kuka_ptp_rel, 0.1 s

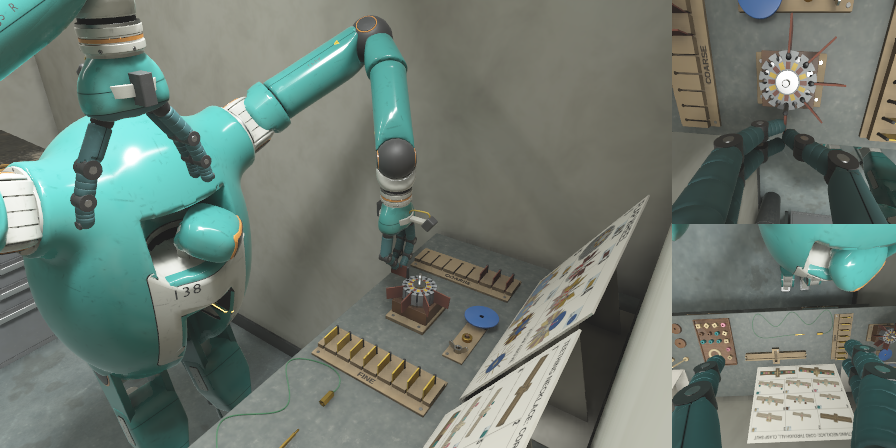R joints 118 63 -45 114 134 -115 5, 270 -140 436, 0 1 -100, 0 100 1, 126, tips 0 -75 146, 12 74 147, -12 74 147. L joints -42 132 38 126 -79 58 -38, 328 330 107, 0 9 -100, -2 -100 -9, 0, tips 0 7 144, 12 -6 146, -12 -6 146. Torso joints 473. Base. Camera 742 -399 660, -54 69 -48, 79 61 -2

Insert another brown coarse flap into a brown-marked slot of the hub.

L: PTP_REL {A1 -0.06, A2 -0.13, A3 -0.15, A4 0.10, A5 -0.23, A6 -0.11, A7 0.02}
